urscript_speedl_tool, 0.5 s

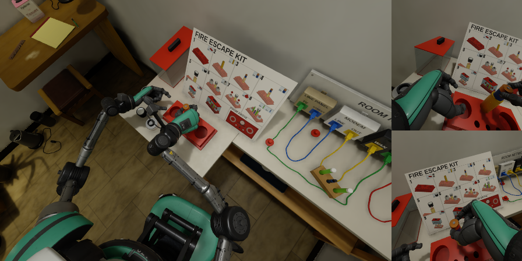R -117 607 307, -19 68 71, 96 -1 27, 10, tips 14 30 124, 15 65 125, 7 45 63, -10 43 56, -22 41 51. L -218 656 368, 77 62 -18, -23 1 -97, 28, tips 15 -17 124, 15 -77 126, 6 -44 74, -10 -40 66, -21 -39 59. Base. Camera 754, -12 94 33, 99 13 0

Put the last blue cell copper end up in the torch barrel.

speedl(in_tool([-0.026, -0.001, 0.027, 0.03, 0.01, 0.03]), a=5) # right
rq_move(255) # right
set_thumb([0.000, -0.024, 0.008]) # right
set_index([-0.003, 0.022, 0.008]) # right
set_middle([0.000, 0.000, 0.000]) # right
set_ring([0.000, 0.000, 0.000]) # right
set_little([0.000, 0.000, 0.000]) # right
speedl(in_tool([0.000, 0.000, 0.000, 0.00, 0.00, 0.00]), a=5) # left
rq_move(182) # left
set_thumb([0.000, 0.000, 0.000]) # left
set_index([0.000, 0.000, 0.000]) # left
set_middle([0.000, 0.000, 0.000]) # left
set_ring([0.000, 0.000, 0.000]) # left
set_little([0.000, 0.000, 0.000]) # left
set_base([0.000, 0.000, 0.000])
